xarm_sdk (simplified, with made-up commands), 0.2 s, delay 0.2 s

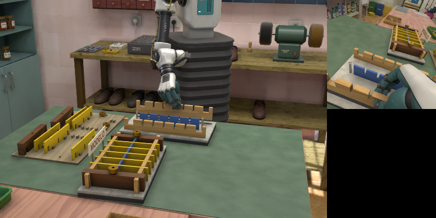R 524 -277 89, 22 33 -92, 84 -54 1, 6, tips 15 37 124, 23 57 125, 6 58 125, -10 38 58, -21 41 52. Base. Camera 2040 -749 640, -91 24 -34, 26 97 0
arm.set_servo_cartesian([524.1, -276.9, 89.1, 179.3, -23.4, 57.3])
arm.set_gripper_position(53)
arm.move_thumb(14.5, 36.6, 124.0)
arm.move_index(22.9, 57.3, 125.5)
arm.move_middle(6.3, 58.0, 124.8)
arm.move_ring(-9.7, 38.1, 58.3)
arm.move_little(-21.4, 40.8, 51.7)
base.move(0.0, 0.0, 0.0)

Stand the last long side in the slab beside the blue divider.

arm.set_servo_cartesian([522.8, -279.1, 75.1, 174.8, -23.8, 59.1])
arm.set_gripper_position(0)
arm.move_thumb(17.6, 60.6, 114.0)
arm.move_index(20.7, 43.5, 119.8)
arm.move_middle(5.1, 47.7, 119.2)
arm.move_ring(-9.8, 38.0, 58.3)
arm.move_little(-21.1, 40.8, 51.5)
base.move(0.0, 0.1, 0.0)
